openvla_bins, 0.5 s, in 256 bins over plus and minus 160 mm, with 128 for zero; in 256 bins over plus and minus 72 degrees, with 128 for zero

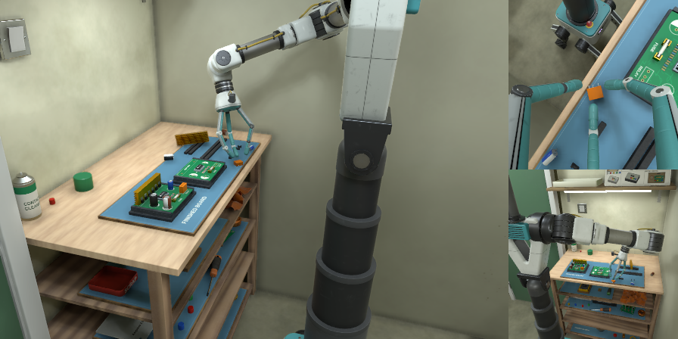R -53 -53 1340, 21 98 4, -94 19 27, 38, tips 0 -25 200, 22 13 199, -22 13 200. Base. Camera 567, 3 -91 -42

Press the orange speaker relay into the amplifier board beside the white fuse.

128 129 129 116 185 103 54 128 128 128 128 128 128 128 128 128 128 128 128
